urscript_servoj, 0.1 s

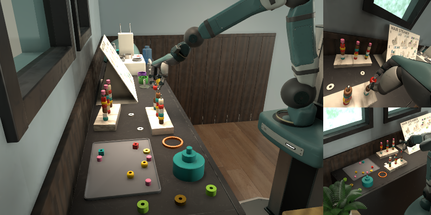R joints 32 5 117 17 31, 520 -255 133, 29 18 -94, 55 -83 1, 7, tips 16 31 124, 16 60 125, 7 45 63. Torso joints 477. Base. Camera 802 690 454, -28 -88 -39, -95 31 0
servoj([0.5634, 0.0789, 2.0388, 0.2979, 0.5391])
rq_move(237)
set_thumb([0.016, 0.031, 0.124])
set_index([0.016, 0.060, 0.125])
set_middle([0.007, 0.045, 0.063])
set_torso([0.477])
set_base([0.000, 0.000, 0.0000])

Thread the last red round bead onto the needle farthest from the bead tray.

servoj([0.5628, 0.1129, 2.0763, 0.2255, 0.5397])
rq_move(255)
set_thumb([0.017, 0.042, 0.122])
set_index([0.018, 0.052, 0.123])
set_middle([0.007, 0.046, 0.063])
set_base([0.000, 0.000, -0.0001])
